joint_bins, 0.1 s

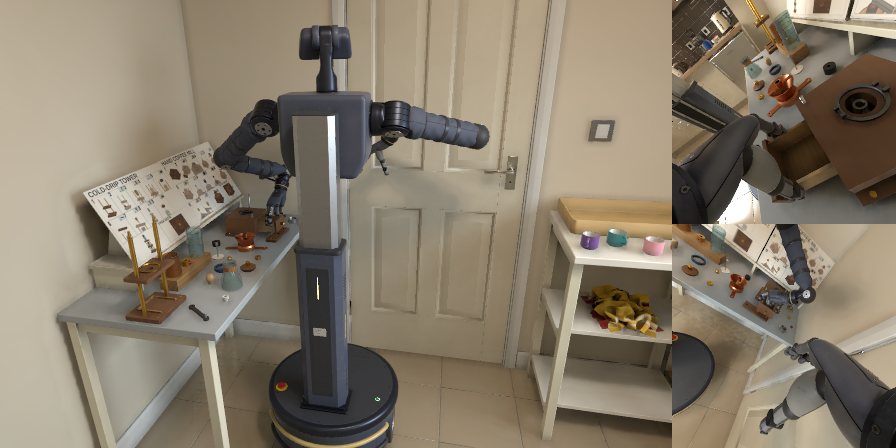R joints 61 60 -71 133 82 -58 -11, 360 -111 1047, 0 0 -100, 18 98 0, 96, tips 15 -12 123, 21 106 124, 4 106 125, -13 107 122, -28 104 102. L joints 35 51 -67 91 76 -103 -142, 330 334 821, -2 8 -100, 100 -3 -3, 80, tips 15 1 125, 24 -96 127, 6 -91 126, -10 -43 56, -22 -42 51. Torso joints 806. Base. Camera -1487 -365 1541, 91 20 -36, 21 -98 -3

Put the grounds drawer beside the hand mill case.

128 128 128 128 128 128 128 255 128 128 128 128 128 128 128 128 128 128 128 128 128 128 128 128 129 128 127 128 128 127 172 128 128 128 128 128 128 128 128 128 128 128 128 128 128 128 128 128 128 128
